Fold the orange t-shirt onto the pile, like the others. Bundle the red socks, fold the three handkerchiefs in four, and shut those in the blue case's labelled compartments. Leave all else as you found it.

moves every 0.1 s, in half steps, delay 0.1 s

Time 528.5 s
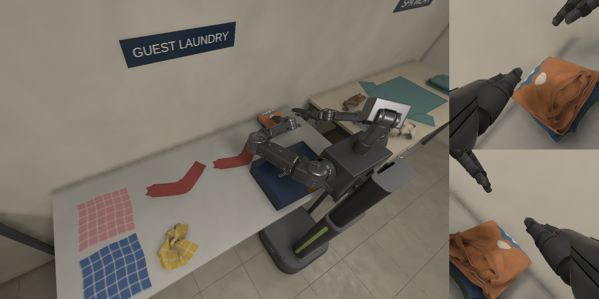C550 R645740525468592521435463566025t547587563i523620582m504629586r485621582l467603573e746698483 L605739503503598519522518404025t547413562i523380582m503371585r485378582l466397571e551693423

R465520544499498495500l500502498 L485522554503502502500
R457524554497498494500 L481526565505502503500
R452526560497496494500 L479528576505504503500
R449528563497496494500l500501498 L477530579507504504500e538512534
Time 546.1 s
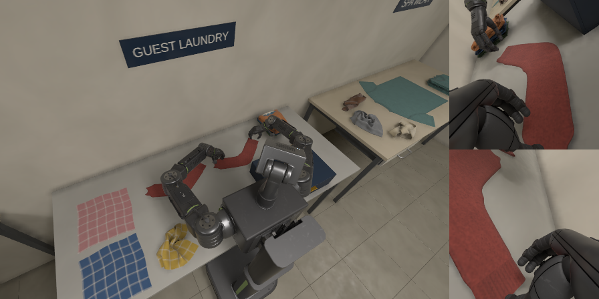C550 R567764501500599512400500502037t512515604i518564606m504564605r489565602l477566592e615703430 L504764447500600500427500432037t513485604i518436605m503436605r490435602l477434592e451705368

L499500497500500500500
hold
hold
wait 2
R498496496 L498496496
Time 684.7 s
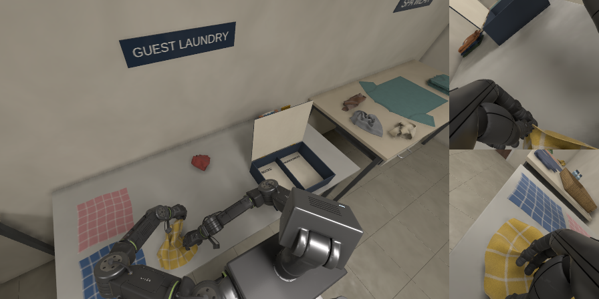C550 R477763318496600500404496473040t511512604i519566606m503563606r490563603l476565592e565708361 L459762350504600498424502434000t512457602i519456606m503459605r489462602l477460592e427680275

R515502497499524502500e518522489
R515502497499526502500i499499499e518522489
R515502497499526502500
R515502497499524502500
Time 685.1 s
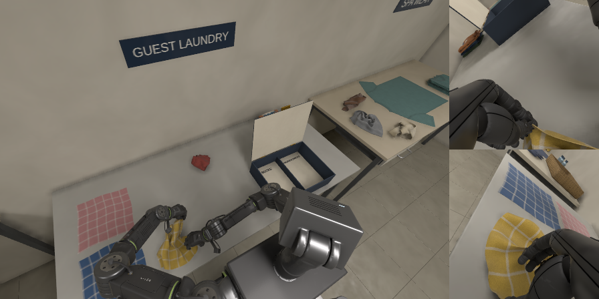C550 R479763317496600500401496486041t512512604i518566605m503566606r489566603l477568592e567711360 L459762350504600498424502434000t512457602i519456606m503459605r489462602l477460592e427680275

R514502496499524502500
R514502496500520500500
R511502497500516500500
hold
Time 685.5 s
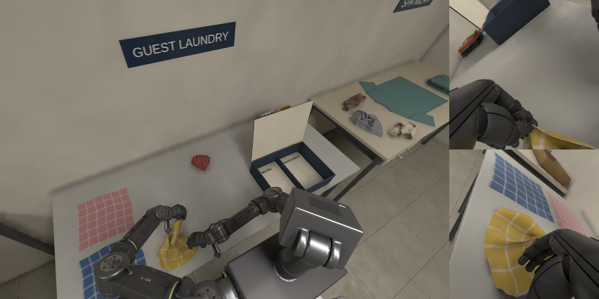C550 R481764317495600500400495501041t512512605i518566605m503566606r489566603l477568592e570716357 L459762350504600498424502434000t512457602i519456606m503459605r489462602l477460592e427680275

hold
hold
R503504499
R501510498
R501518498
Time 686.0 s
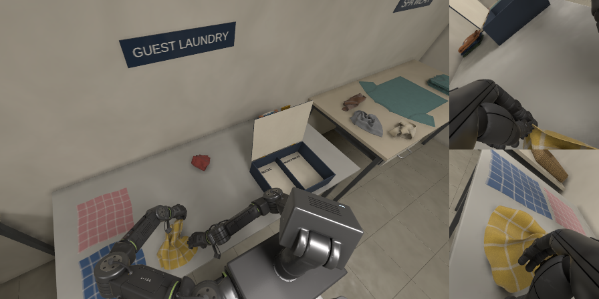C550 R481764317495600500400495502041t512512605i518566605m503566606r489566603l477568592e571717356 L459762350504600498424502434000t512457602i519456606m503459605r489462602l477460592e427680275

R501524498
R501526498
R501528498
R500528500
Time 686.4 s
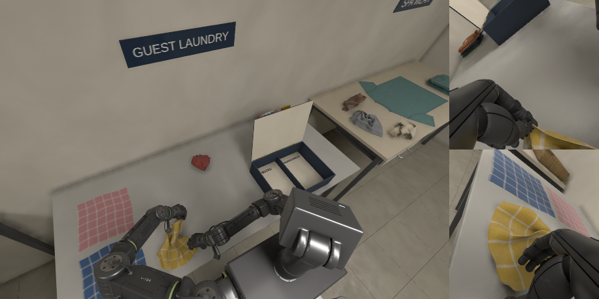C550 R481768317495600500400495502041t512512605i518566605m503566606r489566603l477568592e571718355 L459762350504600498424502434000t512456602i519456606m503459605r489462602l477460592e427680275

R499528497
R501524498
R501518498
hold
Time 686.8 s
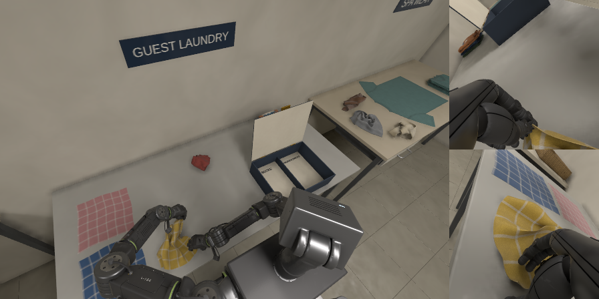C550 R480774316495600500400495502041t512512605i518566605m503566606r489566603l477568592e571720353 L459762350504600498424502434000t512456602i519456606m503459605r489462602l477460592e427680275

hold
Rt501501500
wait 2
R500502500t501505500i500495500m500494500r500494500l500495500
R498502499
R497502501l500495500
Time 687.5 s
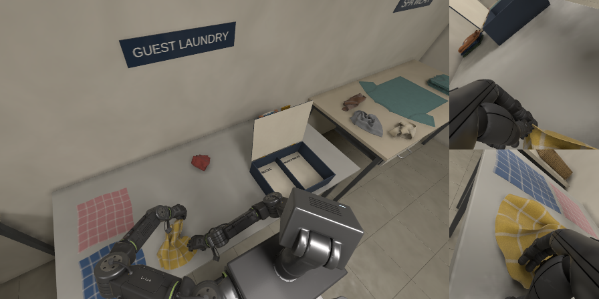C550 R480774316495600500400495502039t512512604i518564605m503563606r489564603l477566592e571720352 L459762350504600498424502434000t512456602i519456606m503459605r489462602l477460592e427680275

R496502500t500505500i500495500m500494500r500494499l500495500
R495502501t500505500i500495500m500494500r500494500l500495500 L500498500
R495502501t500505500m500494500r500494500l500495500
R496502500t500506500i500495500m500494500r500495500l500495500
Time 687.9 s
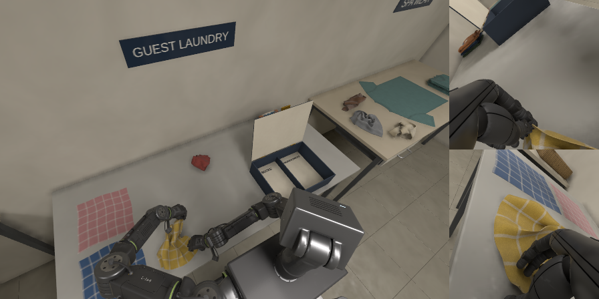C550 R479774316495600500400495502030t512514605i518558605m504556606r489557602l477559592e570720352 L459762350504600498424502434000t512456602i519456606m503459605r489462602l477460592e427680275

R496502500t500506500i500495500m500494500r500494500l500495500
R496502500t500507500i500495500m500494500r500494500l500495500
R496502500t501508500i500495500m500494500r500494500l500495500
R495502501t501508500i500495500m500494500r500494500l500495500
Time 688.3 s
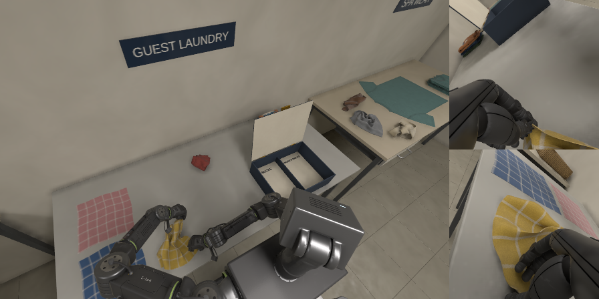C550 R478774316495600500400495502021t512517605i518552605m504549606r489550602l477553592e569720352 L459762350504600498424502434000t512456602i519456606m503459605r489462602l477460592e427680275

R495502501t501509499i500495500m500494499r500494500l500495500
R495502501t500509499i500495500m500494499r500494500l500495500
R496502500t500508500i500495500m500494500r500494500l500495500
R496502500t500506500i500494500m500495500r501494499l500495500
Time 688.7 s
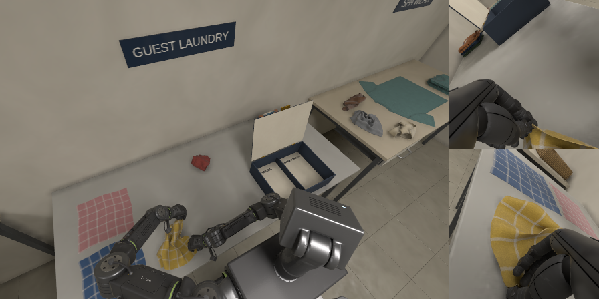C550 R477774317495600500400495502008t513524605i518547606m504543605r489544603l477548592e568719352 L458762350504600498424502434000t512456602i519456606m503459605r489462602l477460592e427680275

R496502500t500506500i500494499l500495500
Rt500508499i500494498l500495500
Rt500509500
Rt500508499
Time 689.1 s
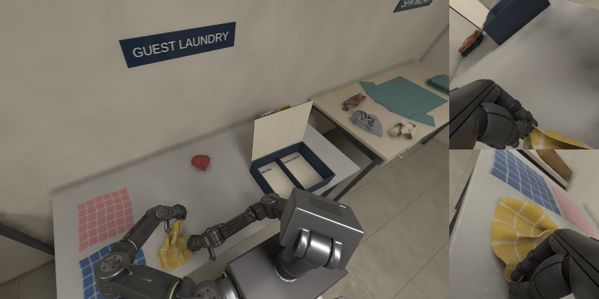C550 R476774316495600500400495502000t512529605i518540605m503538605r490538602l476542592e567719351 L459762350504600498424502434000t512456602i519456606m503459605r489462602l477460592e427680275

Rt500510499
Rt500511498i499501501
Rt501513496i499499500m500497499
Rt501517494i498495498m500496498
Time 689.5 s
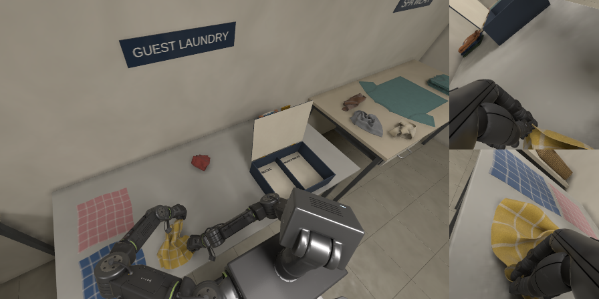C550 R476774316495600500400495502000t512531606i518542605m503539606r490538602l476540592e567719351 L459762350504600498424502434000t512456602i519456606m503459605r489462602l477460592e427680275

Rt502518494i499492497
Rm501496498
hold
hold
hold
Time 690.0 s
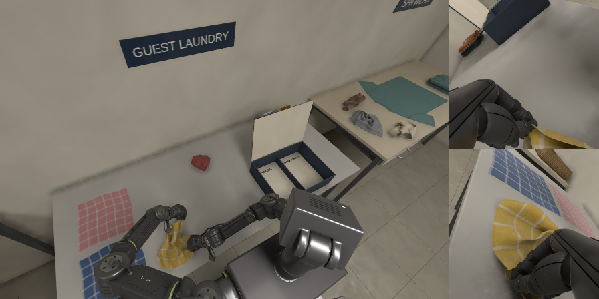C550 R476774317495600500400495502000t513533606i518542605m504539606r490538602l476540592e567719351 L458762350504600498424502434000t512456602i519456606m503459605r489462602l477460592e427680275

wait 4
R503496499 L502498501
R504488500 L500496504
R504478500 L498494508
R506468501e498486515 L497490510
R506462501t501516495e499482518 L497488512
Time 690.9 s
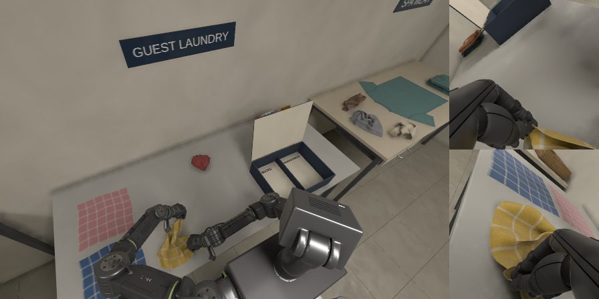C550 R476772317495600500400495502000t513534606i518542605m504539606r490538602l476540592e567719352 L458761351504600498424502434000t512456602i519456606m503459605r489462602l477460592e427680276

R507460504 L496486514
R507462504 L495484516
R507462504 L498484515
R507462504 L498482515
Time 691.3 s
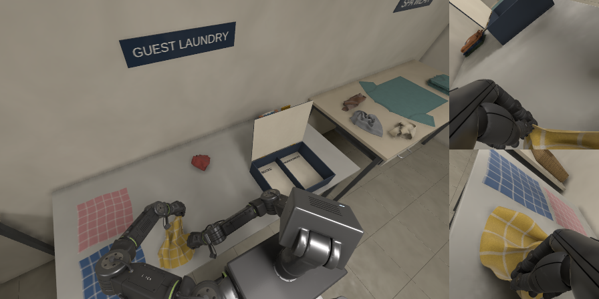C550 R477764317495600500400495502000t513534606i518542606m504539606r490538602l476540592e567716355 L457759354504600498424502434000t512456602i519456606m503459605r489462602l477460592e428679278

R507460504 L498482515
R507460504 L495480516
R505462503 L496482514
R505468503 L497484512i495529483
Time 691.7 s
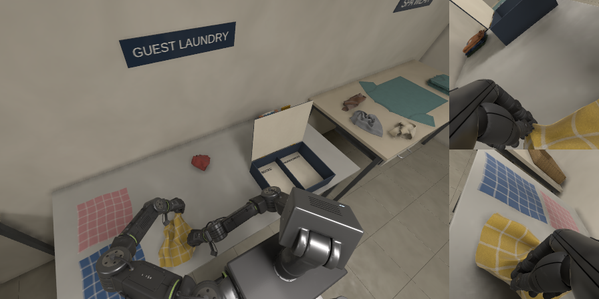C550 R478758318495600500400495502000t513534606i518542606m504539606r490538602l476540592e568714357 L456756357504600498424502435000t512456602i519456606m503459605r489462602l477460592e428679279

R505476503 L499488509
L501492505
hold
R503496499
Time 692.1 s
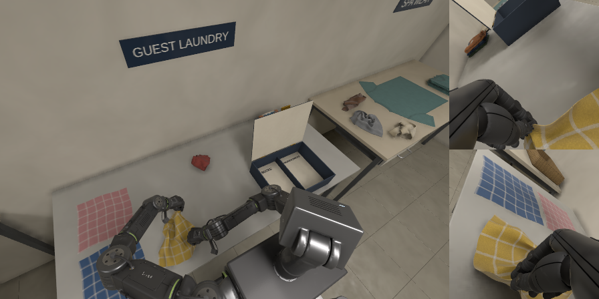C550 R478755319495600500400495502000t513534606i518542606m504539606r490538602l476540592e568713359 L455754359504600498424502434000t512456602i519456606m503459605r489462602l477460592e428678280

L503498499
hold
R503496499 L502496501
R502484501501498503500 L500482507503502499500
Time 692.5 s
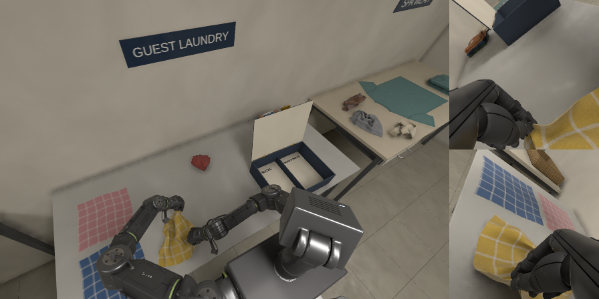C550 R478754319495600500400495502000t513534606i518542606m504539606r490538602l476540592e568713359 L455754359504600498424502434000t512456602i519456606m503459605r489462602l477460592e428678280

R503468502501494503500 L498466515
R504450505500490504500e499472525 L495450525504502498500
R506440506500486504500e500464532 L492440530502502497500
R507432508499484506500e502460533 L492432534503504495500e502476520
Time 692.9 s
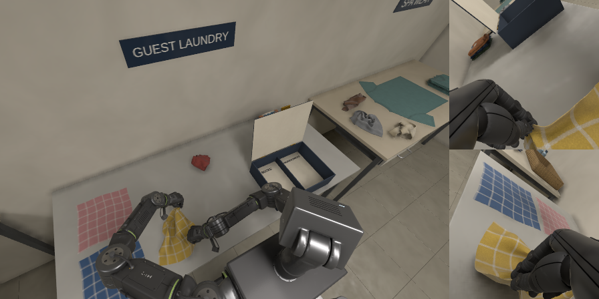C550 R478747320493600500400493497000t513534606i518542606m504539606r490538602l477540592e568709362 L454747362505600500424504436000t512456602i519456606m503459605r489462602l477460592e428676281

R508428509499482506500e506458534 L494426534503504495500
R512424511499484509500e513460533 L499422534507504492500
R515424511497486512500e519462532 L503422532509502492500
R518422513496488514500 L505422531510500490500
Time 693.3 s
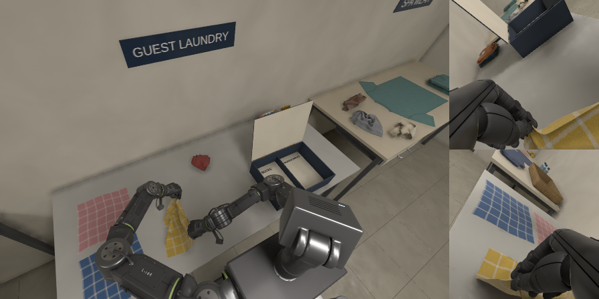C550 R479734322487599499402487487000t513534606i518542606m504539606r490538602l477540592e570702368 L453734369510599503422509438000t512456602i519456606m503459605r489462602l477460592e429672284

R521422515496488514500 L508420530509500489500
R525422517498488515500 L513422529510500487500
R527424518498488515500 L516422528510500487500
R531424518496488514500 L521424528511500488500
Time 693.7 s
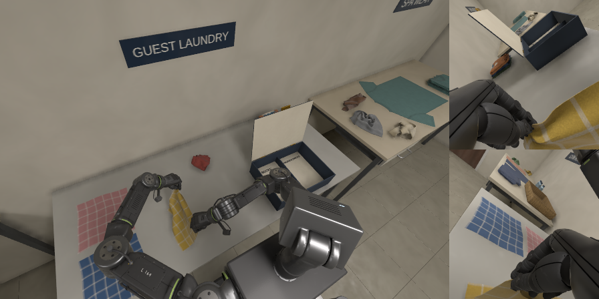C550 R482722324480598497404479481000t513535606i518542606m504540606r490538602l477540592e574697372 L455722374516598508423517438000t512457602i519456606m503459605r489462602l477460592e429670285

R535426520496490514500 L525426528509500489500e507480520
R537432519495490513500 L531430527509500489500
R539438520495490513500 L531434527509498489500
R536444518496492511500 L530442524509498492500
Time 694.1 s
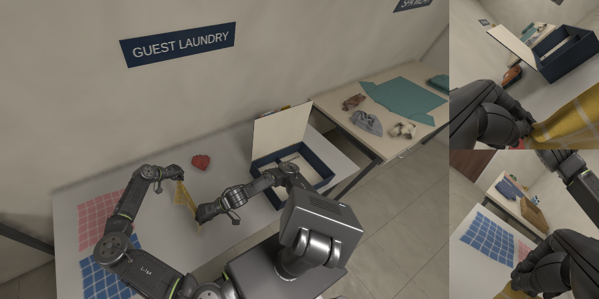C550 R488709328472596493407471476000t512535606i518542606m504540606r490538602l477540592e582691376 L459709379522597513425526440000t512457602i519456606m503459605r489462602l477460592e430666287

R530452515497494510500 L526452520507500492500
R519470507 L516470512
L508484507
R504496498
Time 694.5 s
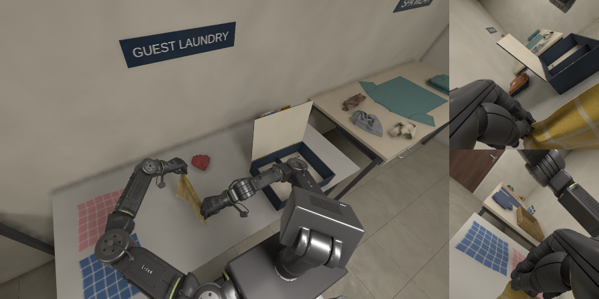C550 R492702331467594491410465473000t512535606i518542606m503540606r490538602l477540592e590687379 L463702382527595516426531441000t512457602i519457606m503459605r489462602l477460592e430665289

hold
hold
L501500498
hold
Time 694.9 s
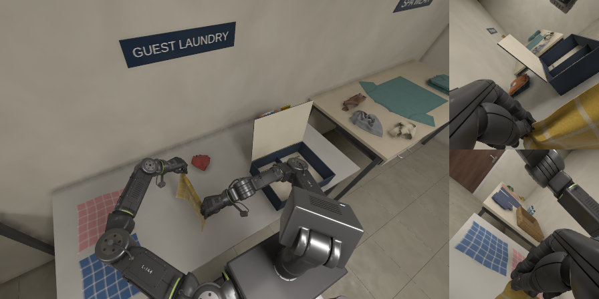C550 R492702331467594491410465473000t512535606i518542606m503540606r490538602l477540592e590687379 L463702382527595516426531441000t512457602i519457606m503459605r489462602l477460592e431664289

hold
hold
hold
hold
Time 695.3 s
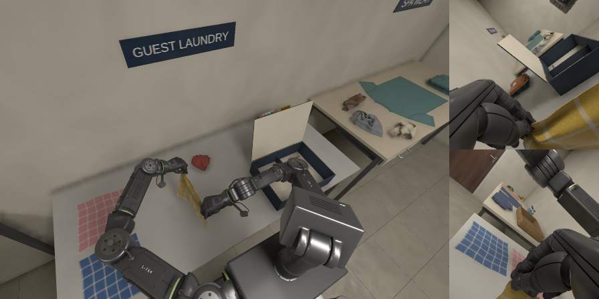C550 R492702331467594491410465473000t512535606i518542606m503540606r490538602l477540592e590687379 L463702382527595516426531441000t512457602i519457606m503459605r489462602l477460592e430664289

hold
hold
hold
hold
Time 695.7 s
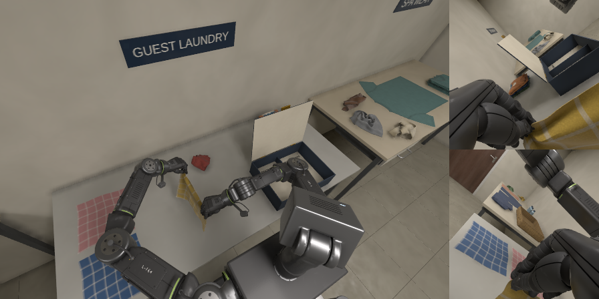C550 R492702331467594491410465473000t512535606i518542606m503540606r490538602l477540592e590687379 L463702382527595516426531441000t512457602i519457606m503459605r489462602l477460592e430665289

hold
hold
hold
hold
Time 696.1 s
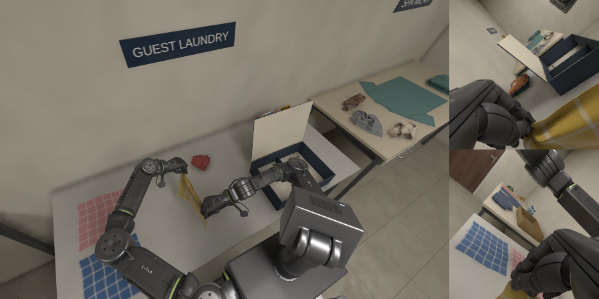C550 R492702331467594491410465473000t512535606i518542606m503540606r490538602l477540592e590687379 L463702382527595516426531441000t512457602i519457606m503459605r489462602l477460592e430665289

hold
hold
hold
hold
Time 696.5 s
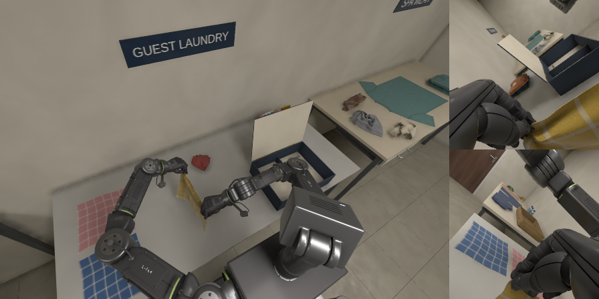C550 R492702331467594491410465473000t512535606i518542606m503540606r490538602l477540592e590687379 L463702382527595516426531441000t512457602i519457606m503459605r489462602l477460592e430665289

hold
hold
hold
R500514493499498497500 L498514496
R495528488501498494500 L494528494498498503500
